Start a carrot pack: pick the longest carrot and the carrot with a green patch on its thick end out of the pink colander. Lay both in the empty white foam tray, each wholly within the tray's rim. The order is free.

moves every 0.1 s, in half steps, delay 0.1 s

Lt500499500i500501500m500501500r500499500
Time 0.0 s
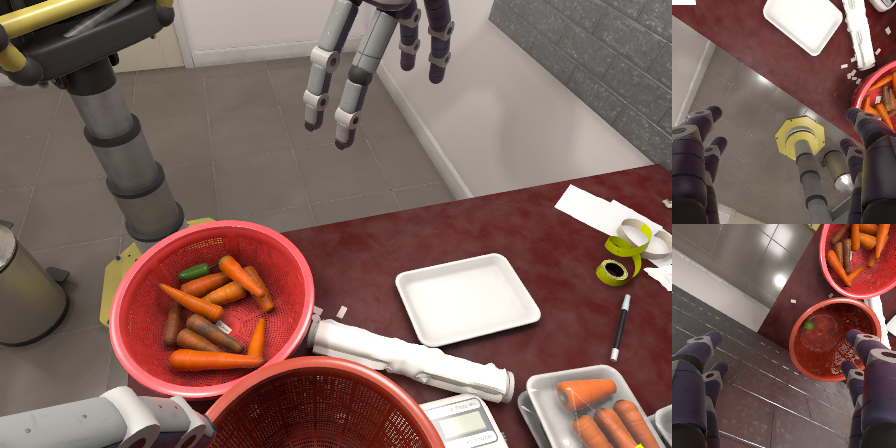C550 R461574243500600500566500575202t530383735i529616735m471616735r471384735e347507267 L517583392500600500434500425201t529617735i529383734m471383734r471617734e540524505

L499498496t500488500i500512500m500512500r500488500
L495498491i500512500m500512500r500488500
L489494485500498500500t500490500i500511500m500511500r500489500
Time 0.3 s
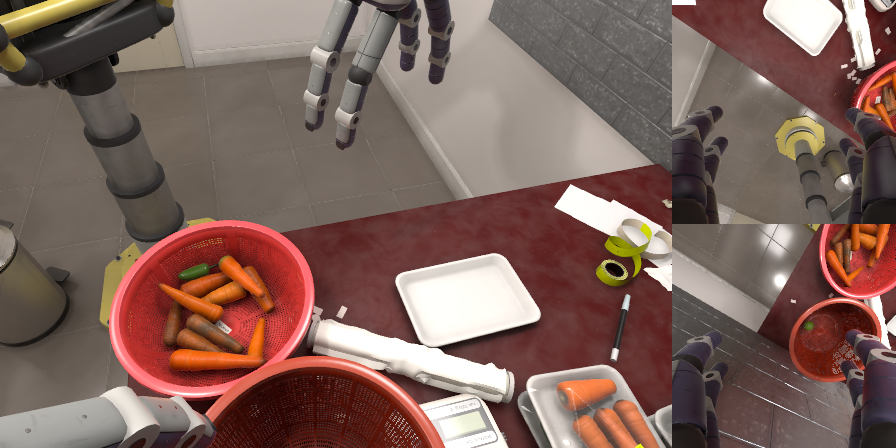C550 R461574243500600500566500575202t530383735i529616735m471616735r471384735e347507267 L517583392500600500434500425200t529613735i529387735m471387735r471613735e540524505

L483492480498498501500t500494500i500511500m500511500r500489500
L481490472499496502500t500495500i500511500m500511500r500489500
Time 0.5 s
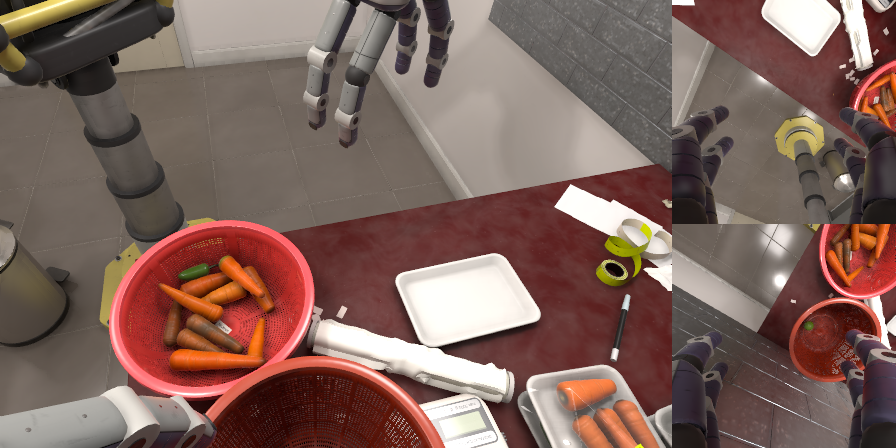C550 R461574243500600500566500575202t530383735i529616735m471616735r471384735e347507267 L516582389500600500434500425181t529604735i529397735m471397735r471603735e539523502

L477488467499496502500t500494500i500511500m500511500r500489500
L473486458499496502500t500493500i500511500m500511500r500489500
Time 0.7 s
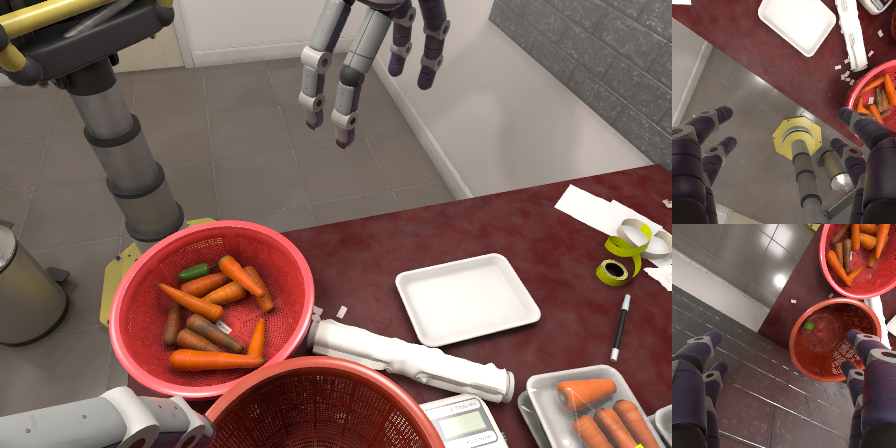C550 R461574243500600500566500575202t530383735i529616735m471616735r471384735e347507267 L514581387499600499435499424171t529601735i529403735m471403735r471597735e539523500

L468484456497496503500t500492500i500511500m500511500r500489500
L464482452495494504500t500492500i500511500m500511500r500489500
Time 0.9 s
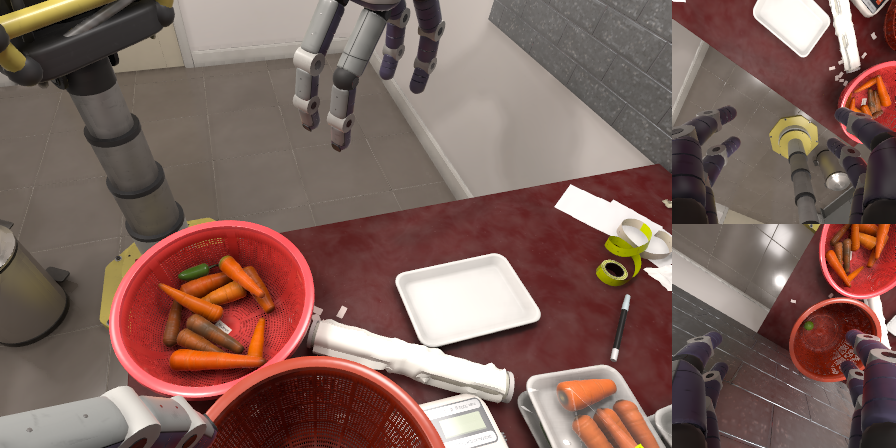C550 R461574243500600500566500575202t530383735i529616735m471616735r471384735e347507267 L511580383498600499436498423161t529596735i529410735m471410735r471590735e537522496

L466482452495492504500t500492500i500511500m500511500r500489500
L466484452497494503500t500491500i500512500m500512500r500489500
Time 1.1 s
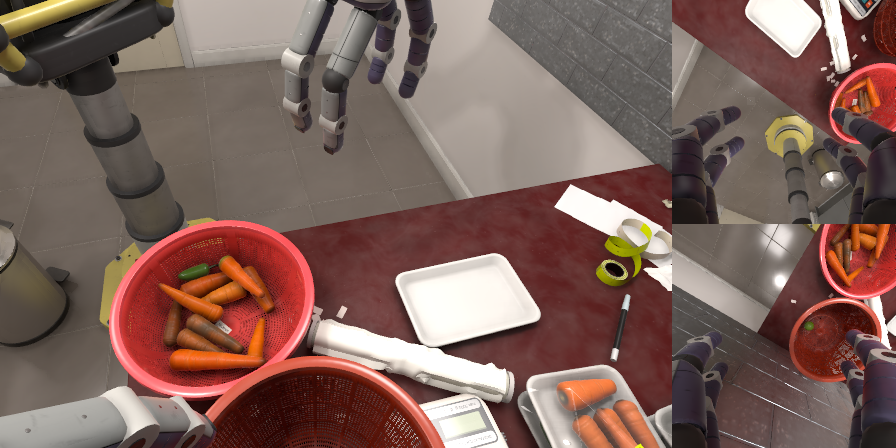C550 R461574243500600500566500575202t530383735i529616735m471616735r471384735e347507267 L506577377496600498439496421146t529590735i529418735m471418735r471582735e535521489

L468486451495494504500t500491500i500512500m500512500r500488500
L466488450495492504500t500491500i500512500m500512500r500488500
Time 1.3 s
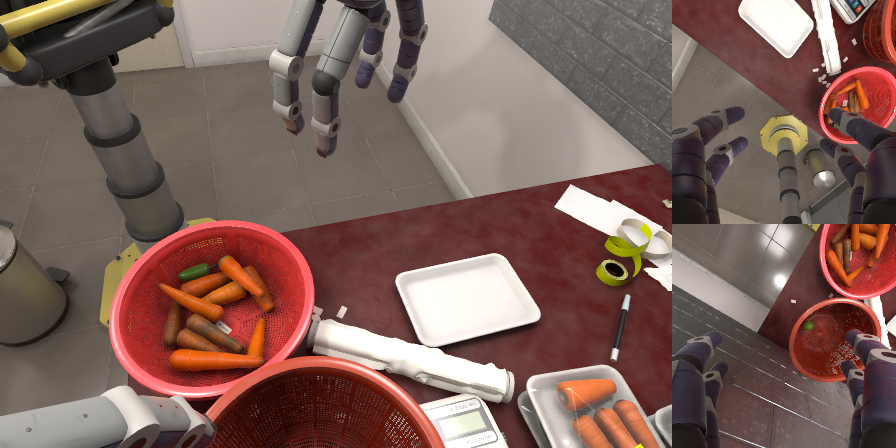C550 R461574243500600500566500575202t530383735i529616735m471616735r471384735e347507267 L504576373495600497440495420136t529585735i529424735m471424735r471577735e533520487

L464490450495490504500t500491500i500512500m500512500r500488500
L464492450493490504500t500490500i500512500m500512500r500488500
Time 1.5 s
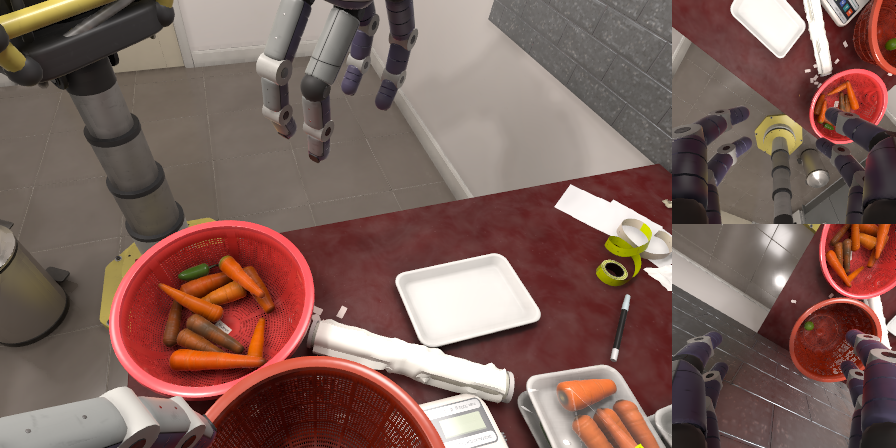C550 R461574243500600500566500575202t530383735i529616735m471616735r471384735e347507267 L500575367494600496443493418123t529580735i529431735m471431735r471569735e531519482

L466494450494492506500t500490500i500512500m500512500r500488500
L466498452494492506500t500490500i500512500m500512500r500488500
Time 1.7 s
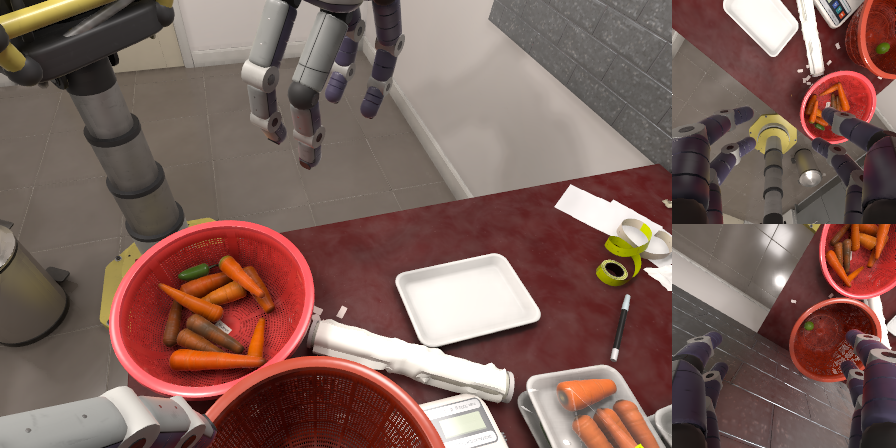C550 R461574243500600500566500575202t530383735i529616735m471616735r471384735e347507267 L496574362493600494446491416109t529573735i529438735m471438735r471562735e529519478

L466502450494490506500t500489500i500512500m500512500r500488500
L463506449493488504500t500488500i500512500m500512500r500488500
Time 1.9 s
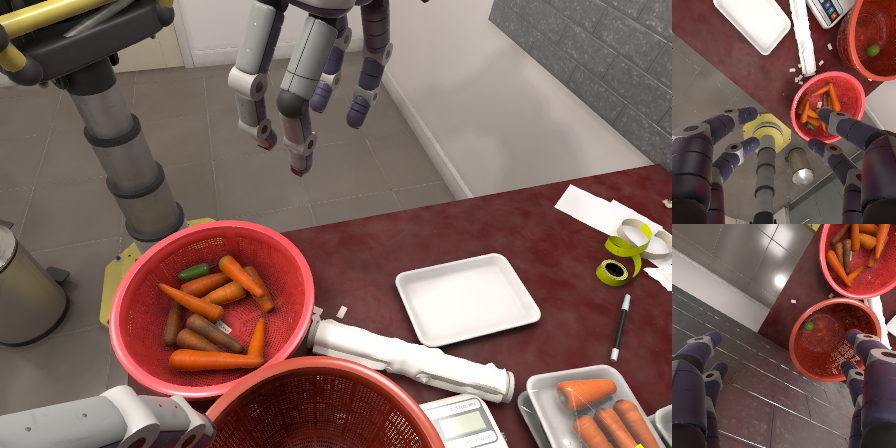C550 R461574243500600500566500575202t530383735i529616735m471616735r471384735e347507267 L491573355490599492450488414092t529565735i529447735m471447735r471553735e526520472

L466508452493488504500t500488500i500512500m500512500r500488500
L466512452492490507500t500488500i500513500m500513500r500487500
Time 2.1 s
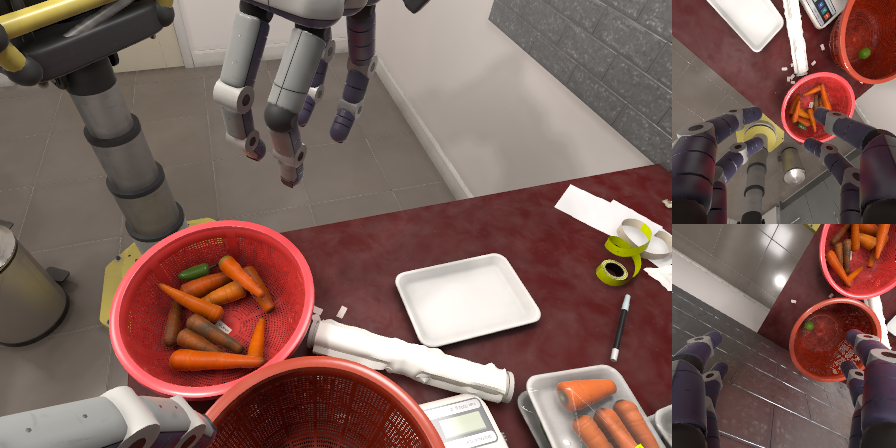C550 R461574243500600500566500575202t530383735i529616735m471616735r471384735e347507267 L487574350489599490454486412077t529557735i529455735m471455735r471546735e524520468

L466514452492490507500t500487500i500512500m500512500r500487500
L467520454494488506500t500487500i500513500m500513500r500487500e489510478
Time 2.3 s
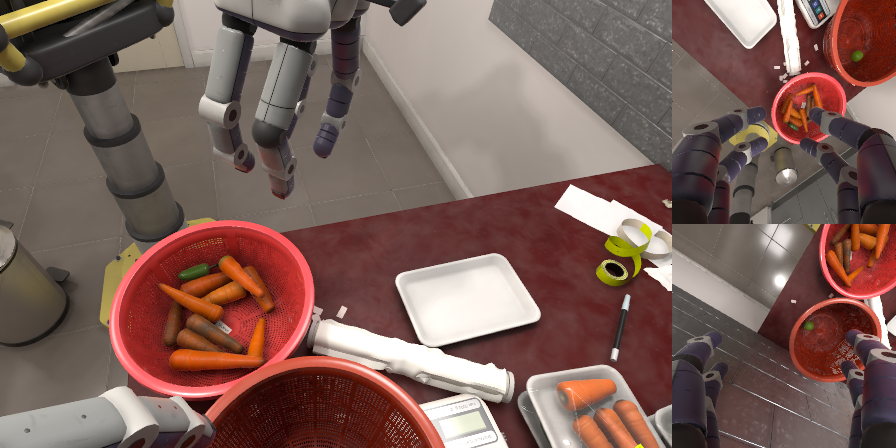C550 R461574243500600500566500575202t530383735i529616735m471616735r471384735e347507267 L483575344486598488458483411061t529550735i529462735m471462735r471538735e523522464

L468522456494488506500t500487500i500512500m500512500r500488500
L469526455492490507500t500487500i500506500m500506500r500494500
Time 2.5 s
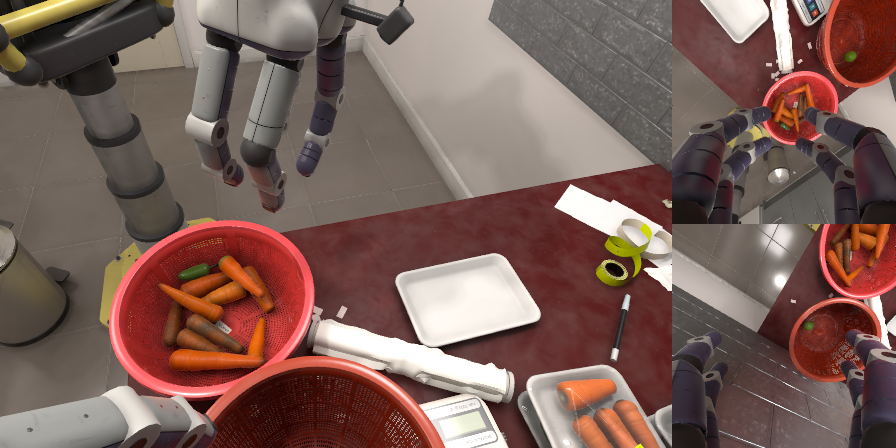C550 R461574243500600500566500575202t530383735i529616735m471616735r471384735e347507267 L479578339485598486463481409045t529541735i529470735m471470735r471530735e521523461

L472532456491490505500t500487500i500504500m500504500r500496500
L471536459494490506500t500497499i500505499m500505499r500495499
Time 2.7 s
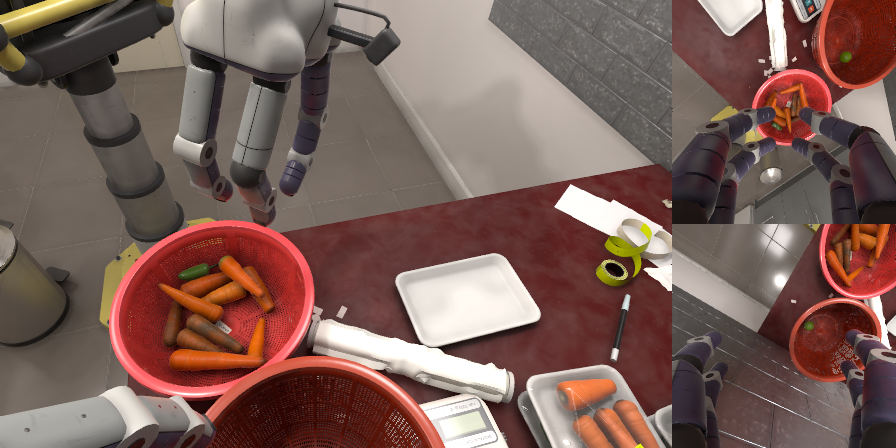C550 R461574243500600500566500575202t530383735i529616735m471616735r471384735e347507267 L477579335484597484466479408034t529535735i529474735m471474735r471526735e520524460

L471538461494488506500t500492497i500515495m500515495r500485495
L474540462493490504500t500496499i500504499m500504499r500496499
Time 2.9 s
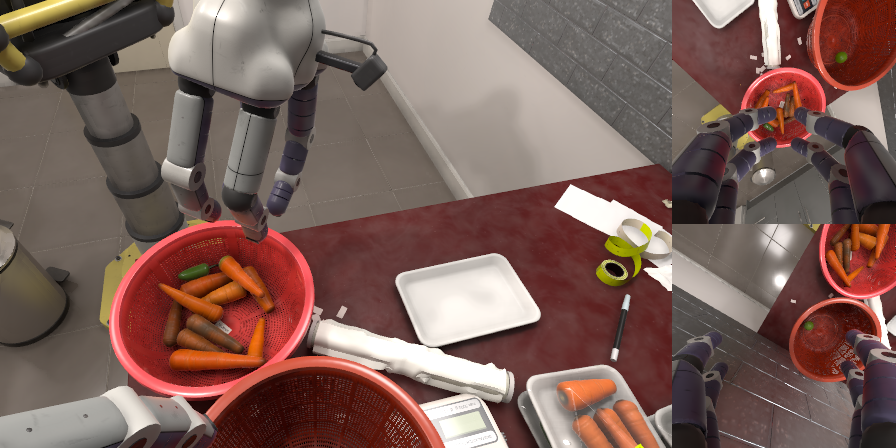C550 R461574243500600500566500575202t530383735i529616735m471616735r471384735e347507267 L472584330482597481471476407026t529529734i529477734m471477734r471523734e519528456

L474542464493492504500t500490498i500508497m500508497r500492497
L475546466493492504500t500500502i500492503m500492503r500508503
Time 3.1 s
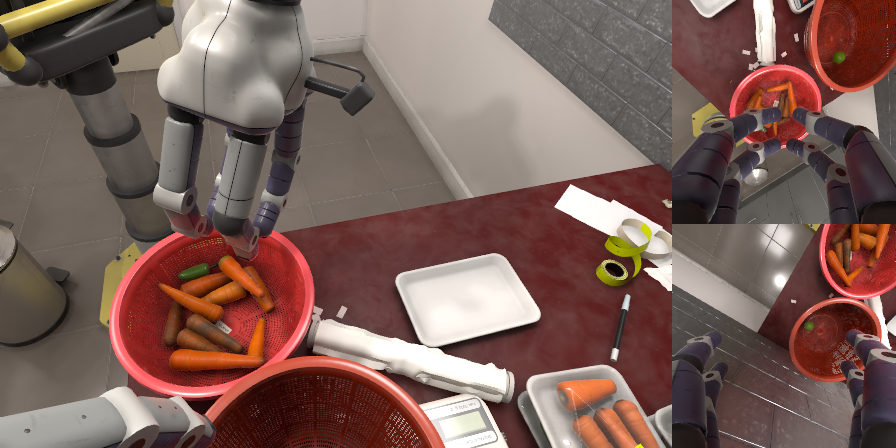C550 R461574243500600500567500575202t530383735i529616735m471616735r471384735e347507267 L470587326481596479474475407014t529525733i529484732m471484732r471516732e518529455

L477548467493490504500
L478550469495492504500
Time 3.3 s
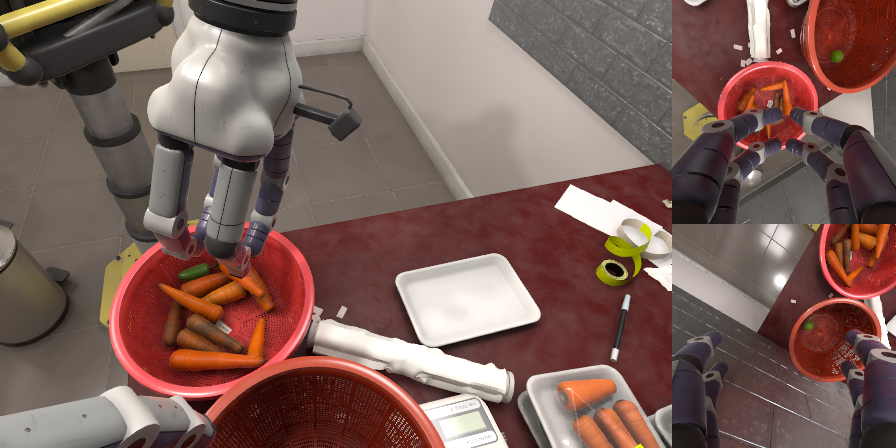C550 R461574243500600500566500575202t530383735i529616735m471616735r471384735e347507267 L467593322480595477478472406015t529522734i529482733m471482733r471519733e517534452

L480548470495494504500t500501500
L482548474495494504500
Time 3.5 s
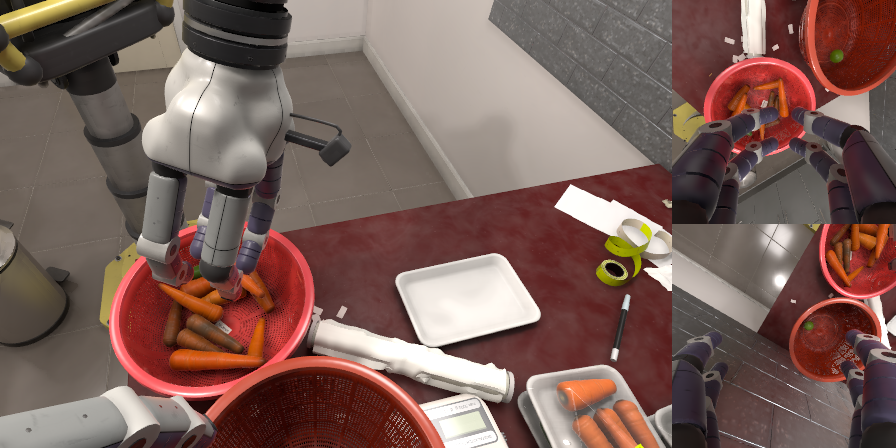C550 R461574243500600500566500575202t530383735i529616735m471616735r471384735e347507267 L465597319480595475480471406021t529524735i529477735m471477735r471523735e516535451

L485542479497494503500i500499500m500499500r500501500
L488536483496496501500
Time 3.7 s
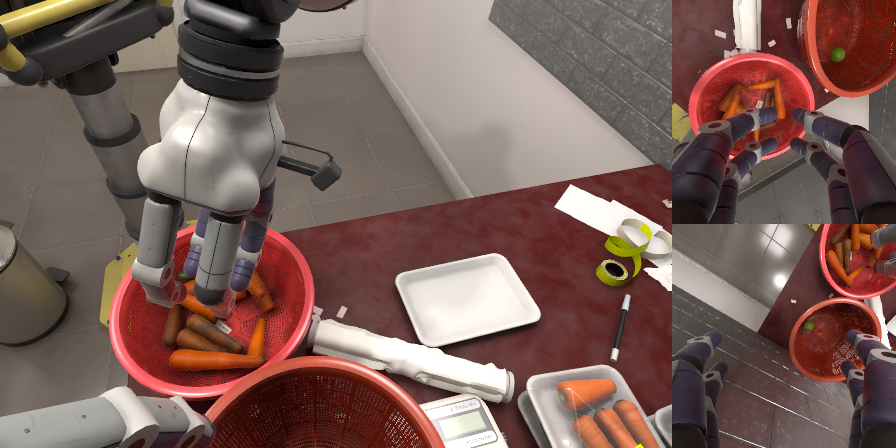C550 R461574243500600500567500575202t530383735i529616735m471616735r471384735e347507267 L463602316479594474483470406022t529524735i529477735m471477735r471523735e515538450

L491530486496496501500
L495522489
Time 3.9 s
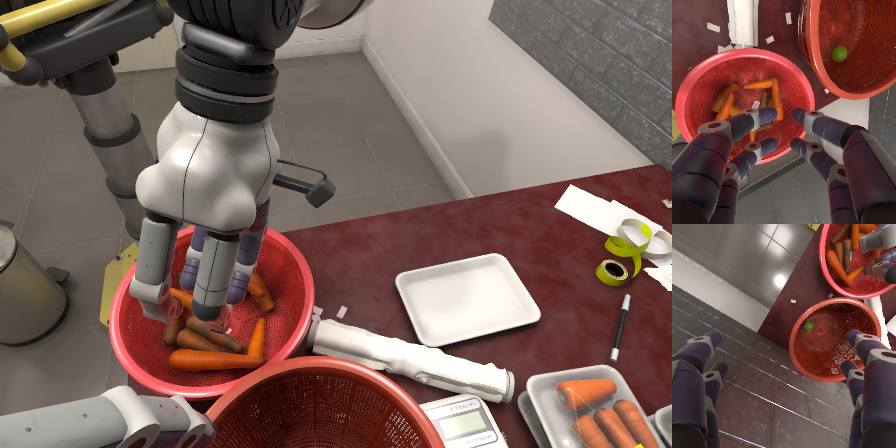C550 R461574243500600500566500575202t530383735i529616735m471616735r471384735e347507267 L461606314478594473485470406022t529524734i529476735m471476735r471524735e514541448

L496514493
L497510497
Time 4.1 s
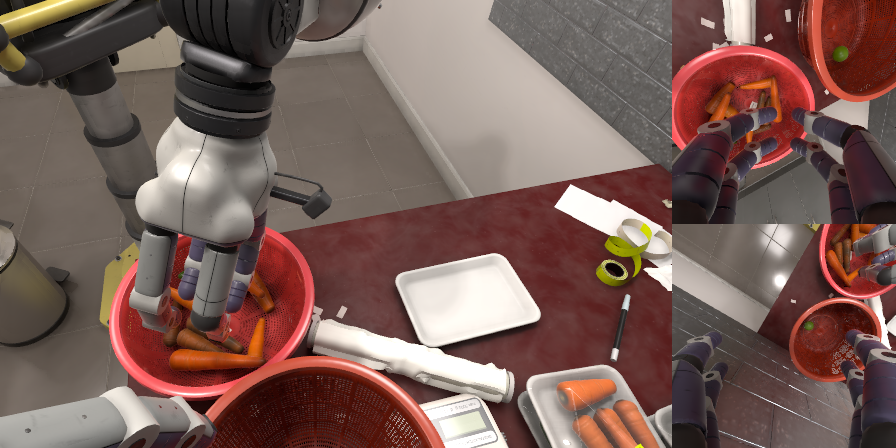C550 R461574243500600500566500575202t530383735i529616735m471616735r471384735e347507267 L460609312478594472486469406022t529524734i529476735m471476735r471524735e514543448

hold
hold
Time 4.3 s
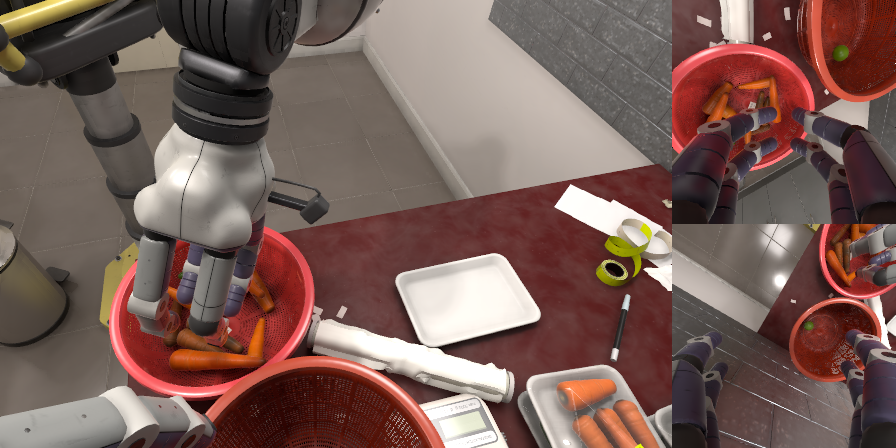C550 R461574243500600500566500575202t530383735i529616735m471616735r471384735e347507267 L460610312478594472486469406022t529524734i529476735m471476735r471524735e514543448

hold
L500502500
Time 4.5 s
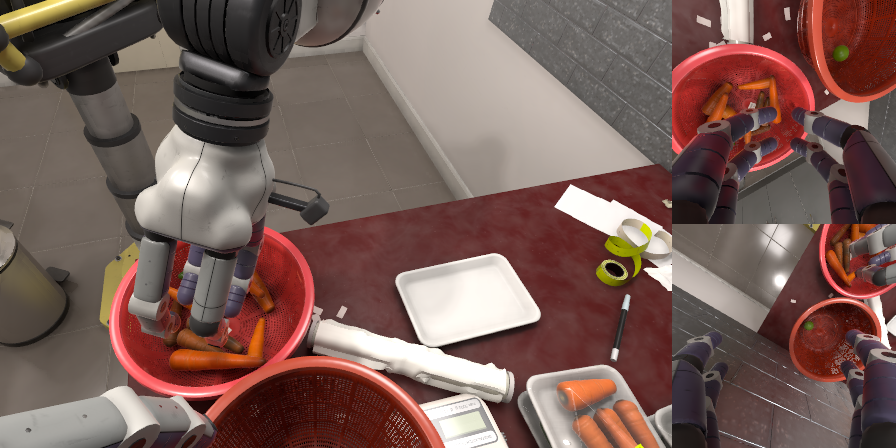C550 R461574243500600500566500575202t530383735i529616735m471616735r471384735e347507267 L460610312478593472486468406022t529524734i529476735m471476735r471524735e514543448

L499516498
L501534498
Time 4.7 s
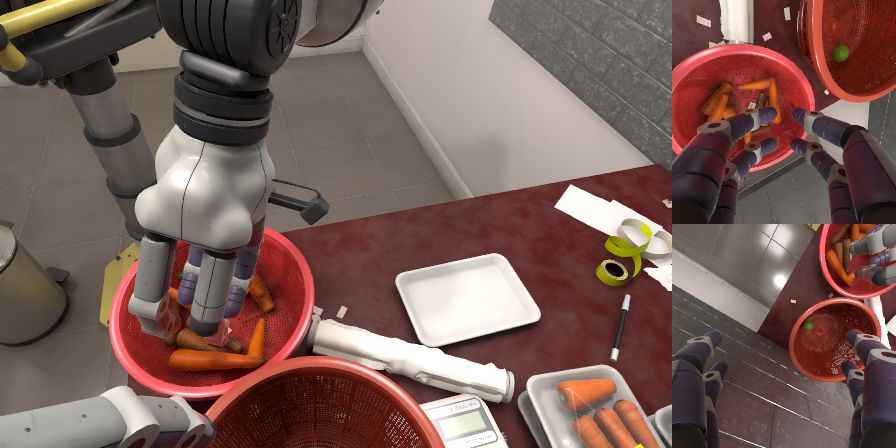C550 R461574243500600500566500575202t530383735i529616735m471616735r471384735e347507267 L460611312478593472486468406022t529524734i529476735m471476735r471524735e514543448

L501558498
L501572496
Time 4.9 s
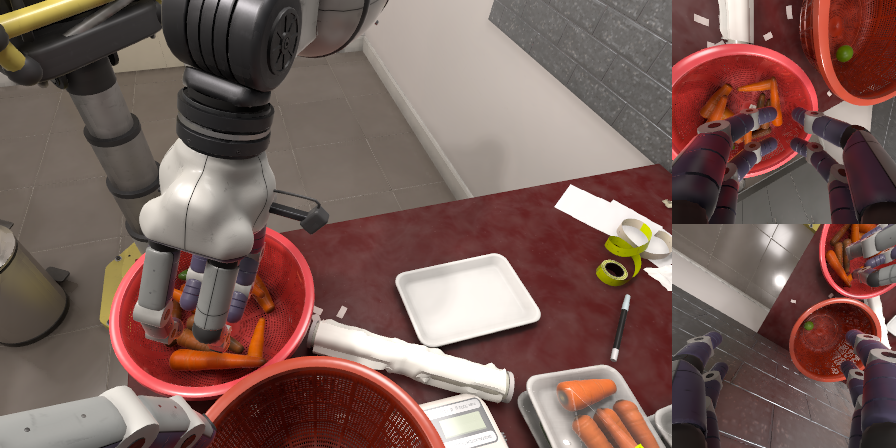C550 R461574243500600500566500575202t530383735i529616735m471616735r471384735e347507267 L460617312478594472486469406022t529524734i529476735m471476735r471524735e514546448

L498576494
L499566496
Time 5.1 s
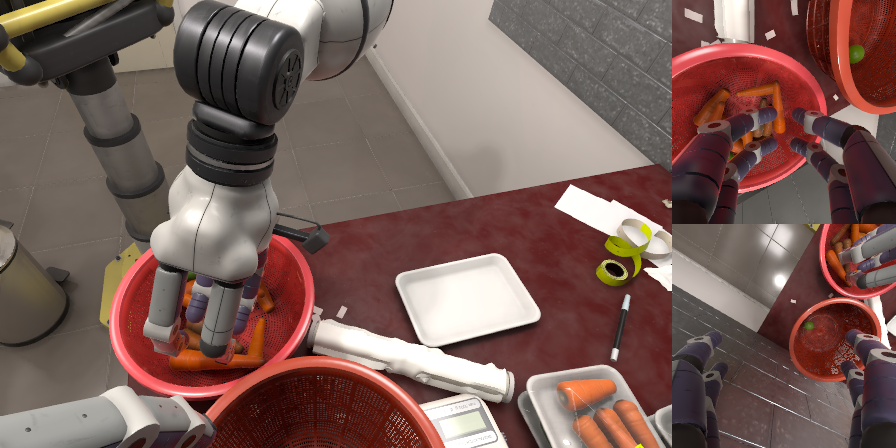C550 R461574243500600500566500575202t530383735i529616735m471616735r471384735e347507267 L460624311478594472486469406022t529524734i529476735m471476735r471524735e514549447

L498550499
L498538499
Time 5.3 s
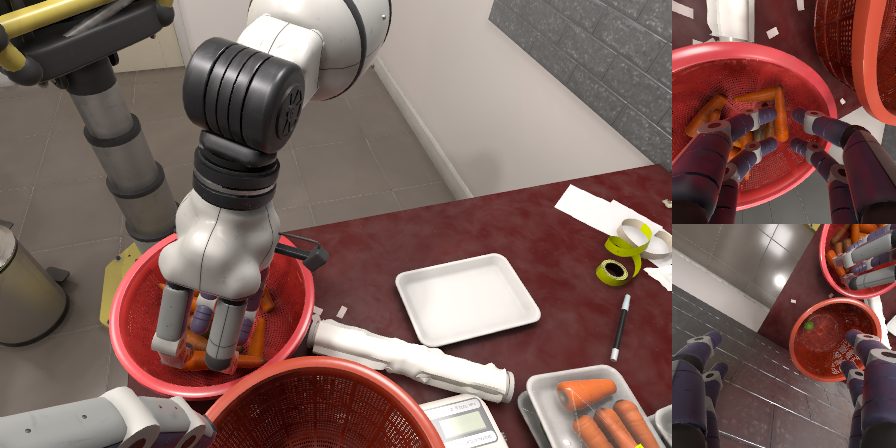C550 R461574243500600500566500575202t530383735i529616735m471616735r471384735e347507267 L460630311478594472486469406022t529524734i529476735m471476735r471524735e513553447

L499530498
L499528498
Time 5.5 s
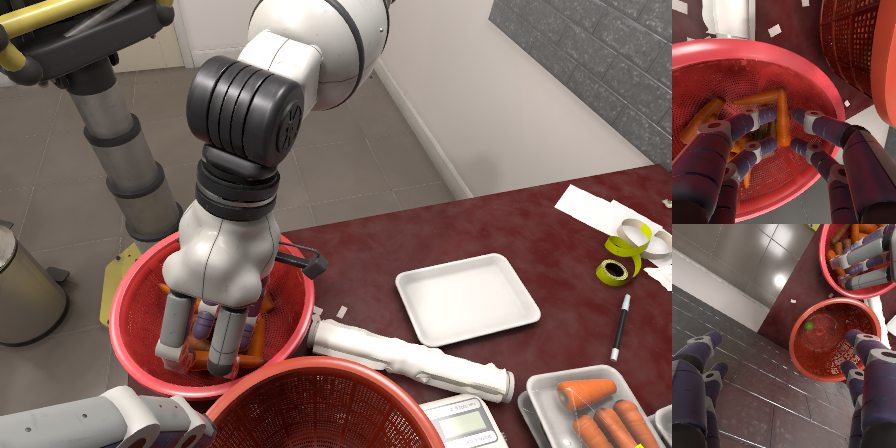C550 R461574243500600500566500575202t530383735i529616735m471616735r471384735e347507267 L460634311478593472486469406022t529524734i529476735m471476735r471524735e513555447

L498516501
L498504501
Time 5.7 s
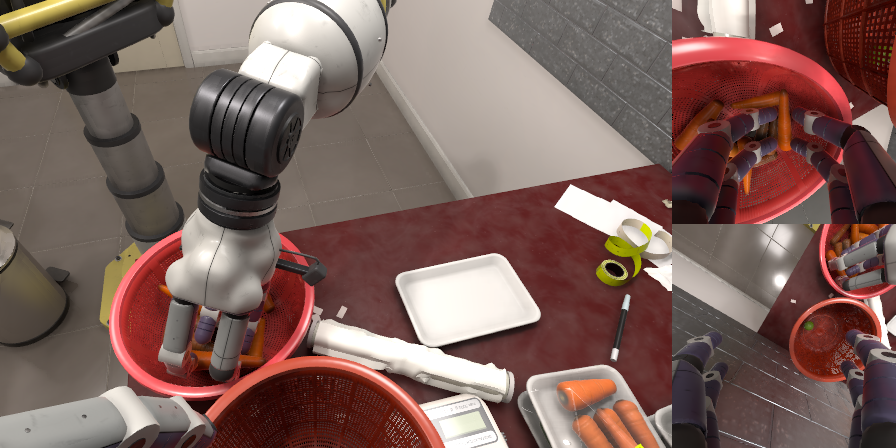C550 R461574243500600500566500575202t530383735i529616735m471616735r471384735e347507267 L460636310478593472486468406021t529524734i529477734m471477734r471524735e513557447

hold
Lt500495500i500504500m500504500r500494499
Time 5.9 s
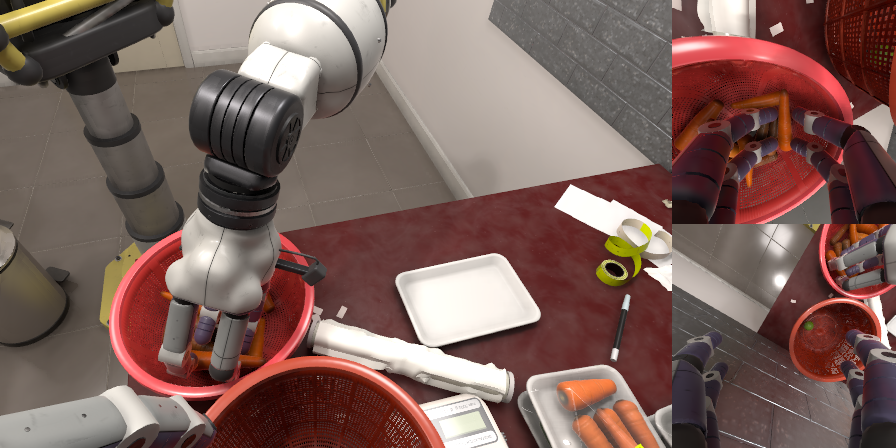C550 R461574243500600500566500575202t530383735i529616735m471616735r471384735e347507267 L460636311478593472486468406021t529524734i529477734m471477734r471524735e513557447

hold
Lt500495500m500504500r500495500
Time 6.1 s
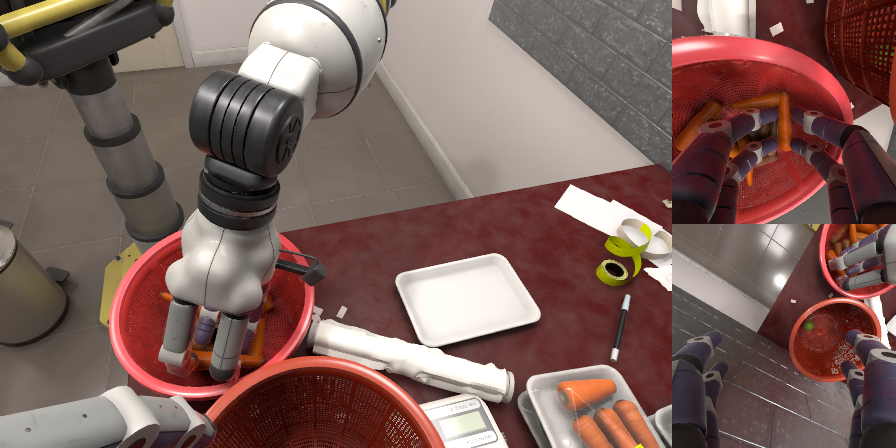C550 R461574243500600500566500575202t530383735i529616735m471616735r471384735e347507267 L460637311478593472486468406017t529522735i529479734m471479734r471521734e513557447

Lt500501500i500498501m500504501r500496501
Lm500504500r500496500
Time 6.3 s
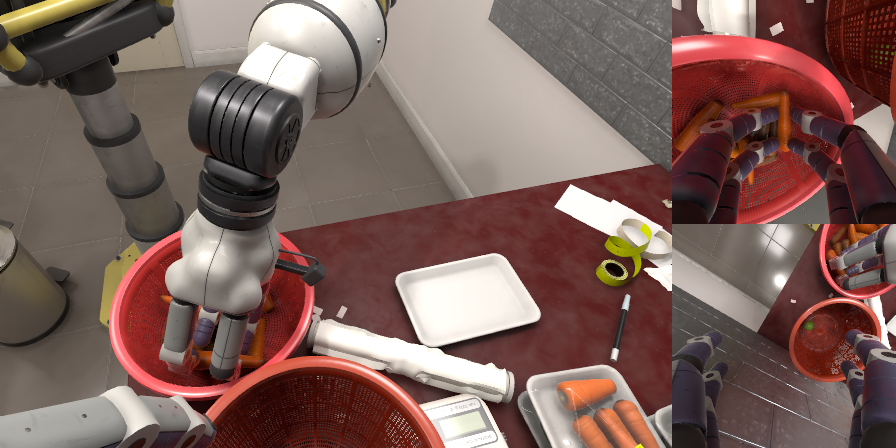C550 R461574243500600500566500575202t530383735i529616735m471616735r471384735e347507267 L460637311479594472486468406015t529521735i529480734m471481734r471519734e513557447

Li500499500m500505500r500495500
Lm500505500r500499500
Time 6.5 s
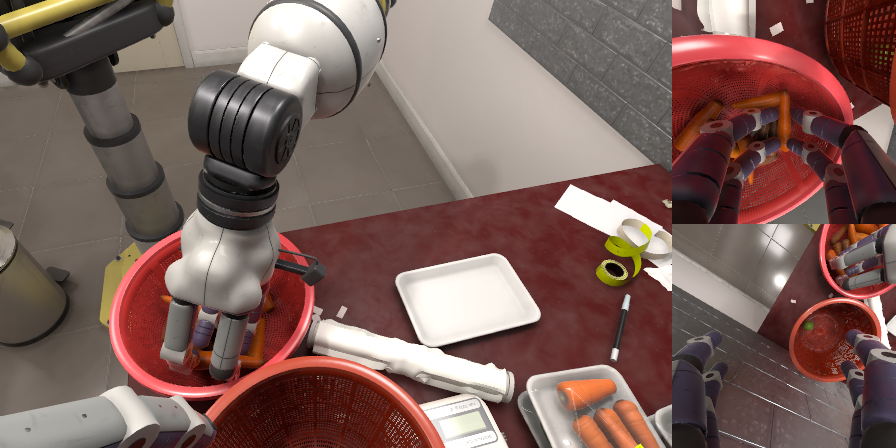C550 R461574243500600500566500575202t530383735i529616735m471616735r471384735e347507267 L460637311479593472486468406017t529523735i529479734m471485734r471517735e513557447

Lm500505500
Lm500505500
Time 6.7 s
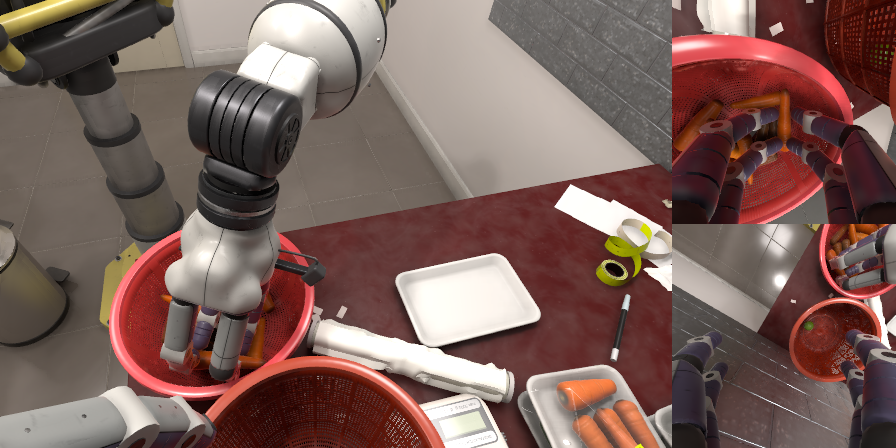C550 R461574243500600500566500575202t530383735i529616735m471616735r471384735e347507267 L460637311479593472486468406017t529523735i529479734m471487735r471517735e513557447

Lt500494498i500506498m500506497r500491496
Li500507498m500506497r500490496
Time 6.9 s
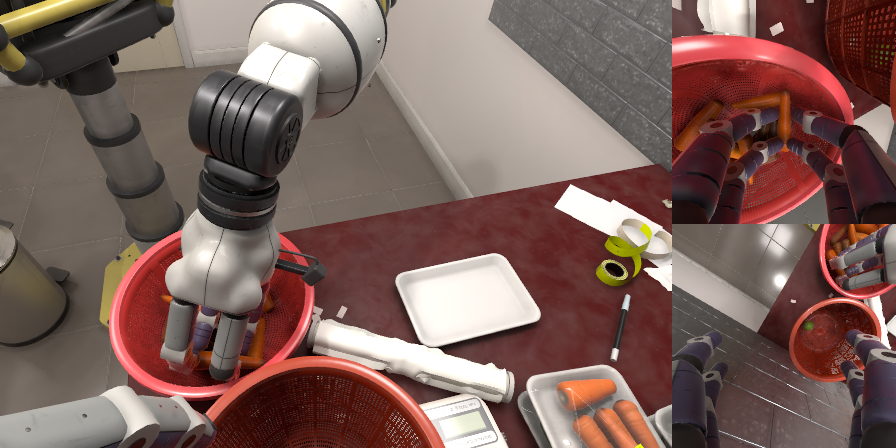C550 R461574243500600500566500575202t530383735i529616735m471616735r471384735e347507267 L460637311478593472486468406016t529522735i529480734m471488735r471517735e513557447

Lt500494498i500508498m500507496r500489496
Lt500494498i500508497m500509496r500488496
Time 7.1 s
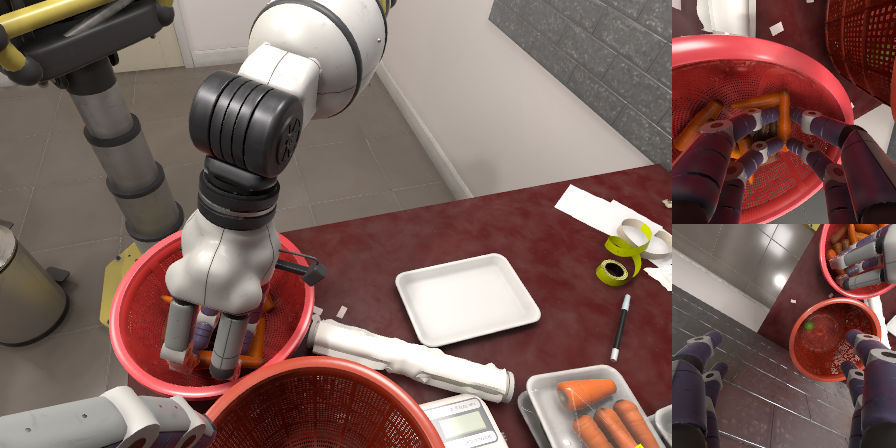C550 R461574243500600500566500575202t530383735i529616735m471616735r471384735e347507267 L460637311478593472486468406014t529521734i529481734m471487735r471517735e513557447

Lt500493497i500509496m500510495r500487495
Li500510496m500511495r500486494
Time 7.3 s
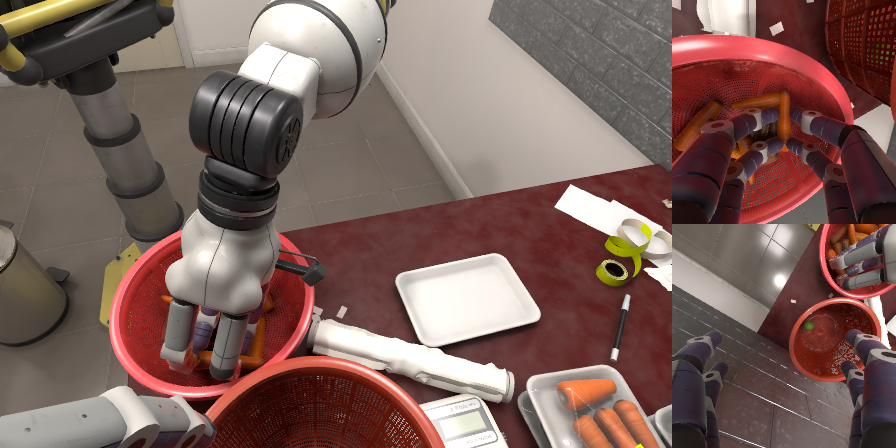C550 R461574243500600500566500575202t530383735i529616735m471616735r471384735e347507267 L460637311478593472486468406013t529520734i529481734m471487735r471516735e513557447

Lt500492497i500511496m500513494r500485494
L500498500t500492497i500512496m500514494r500484494
